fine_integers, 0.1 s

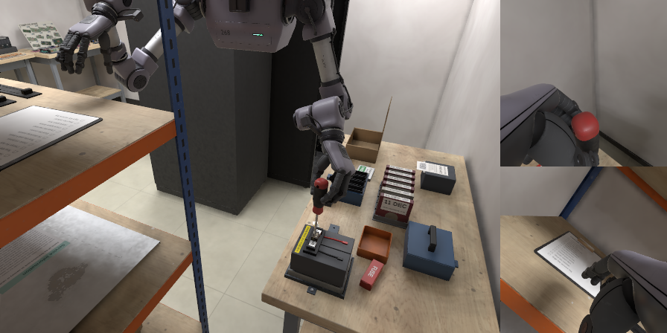R 536 -224 543, 26 -1 -97, 97 5 26, 96, tips 15 -12 123, 26 105 124, 5 106 125, -16 106 122, -40 102 103. L 489 392 285, 43 -26 -87, -56 -83 -2, 25, tips 15 -26 124, 22 -66 125, 5 -65 125, -12 -43 56, -28 -40 51. Base. Camera 1144 476 755, -79 -33 -52, -39 92 0
53574,-22391,54298,20187,21289,2488,9600,1501,-1204,12307,2592,10542,12444,500,10633,12532,-1610,10618,12174,-3972,10202,10319,48854,39223,28508,27871,-8589,7568,2455,1487,-2583,12403,2214,-6579,12541,500,-6498,12498,-1180,-4316,5581,-2767,-3981,5091,0,0,0

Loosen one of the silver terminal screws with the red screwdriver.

53593,-22365,54291,20182,21274,2486,9600,1499,-1201,12307,2592,10539,12445,500,10631,12533,-1610,10615,12175,-3972,10200,10320,48854,39158,28821,24286,-14211,6730,948,1959,-6343,10812,2014,-4624,11835,500,-4663,11664,-1172,-4323,5583,-2746,-3988,5085,-9,0,0
